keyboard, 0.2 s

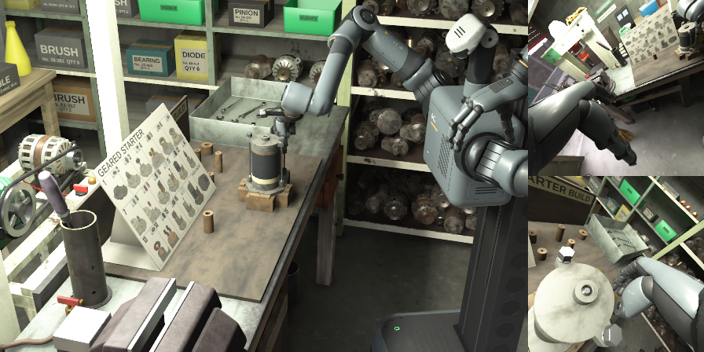R 48 881 1740, 0 100 4, -16 -4 99, 20, tips 17 28 124, 25 65 125, 6 65 125, -13 40 67. L 429 599 1202, 1 100 -1, 100 0 8, 96, tips 17 13 122, 29 -106 123, 6 -107 125, -18 -107 121. Base. Camera 1848, 0 49 87, 100 1 0

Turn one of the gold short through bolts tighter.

R> a1 r7 x1
